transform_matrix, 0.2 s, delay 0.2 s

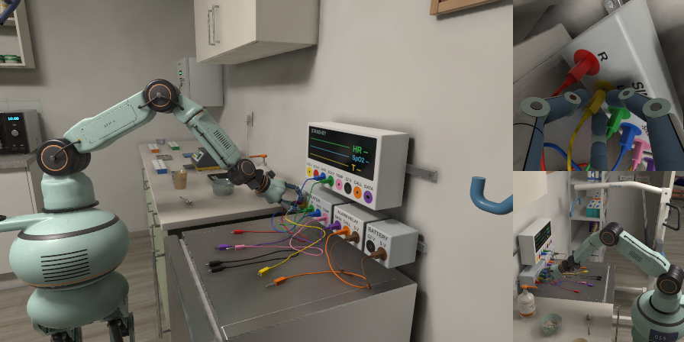R -235 -746 83, -4 -84 -55, -87 -24 43, 22, tips 0 -20 147, 15 8 146, -17 10 147. Base. Camera -1205 -197 483, 90 -36 -24, -37 -93 0
matrix: 0.485 -0.874 -0.040 -0.235 -0.493 -0.235 -0.837 -0.746 0.722 0.426 -0.545 0.083; gripper: 0.022; thumb: 0.000 -0.020 0.147; index: 0.015 0.008 0.146; middle: -0.017 0.010 0.147
base: 0.000 0.000 0.000

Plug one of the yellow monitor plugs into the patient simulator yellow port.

matrix: 0.503 -0.864 -0.007 -0.236 -0.282 -0.156 -0.947 -0.726 0.817 0.478 -0.322 0.070; gripper: 0.023; index: 0.016 0.010 0.147; middle: -0.016 0.010 0.147
